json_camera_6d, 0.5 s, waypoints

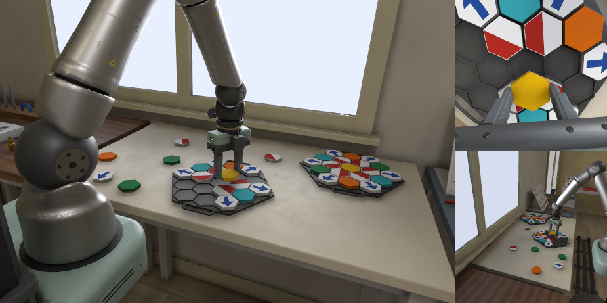R 1 55 895, -3 92 39, 79 -22 57, 53. Base. Camera 1295, 3 -92 -39
{"arm": {"position": [0.001, 0.055, 0.895], "rotation": [-0.612, -0.326, 0.721, 0.790, -0.217, 0.573], "gripper": 0.053}, "base": [0.000, 0.000, 0.000]}

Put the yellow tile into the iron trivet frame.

{"arm": {"position": [-0.017, 0.053, 0.913], "rotation": [-0.613, -0.327, 0.719, 0.790, -0.217, 0.574], "gripper": 0.045}, "base": [0.000, 0.000, 0.000]}
